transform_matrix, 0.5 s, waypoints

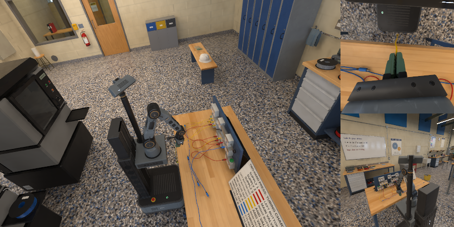R 295 28 61, -26 -6 -96, -24 97 1, 3. Base. Camera 323 -980 1327, -3 76 -65, 98 -9 -15
matrix: -0.936 -0.243 -0.256 0.295 -0.236 0.970 -0.058 0.028 0.262 0.006 -0.965 0.061; gripper: 0.003
base: 0.000 0.000 0.000

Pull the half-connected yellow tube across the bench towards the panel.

matrix: -0.942 -0.207 -0.263 0.317 -0.201 0.978 -0.048 0.044 0.267 0.008 -0.964 0.257; gripper: 0.000
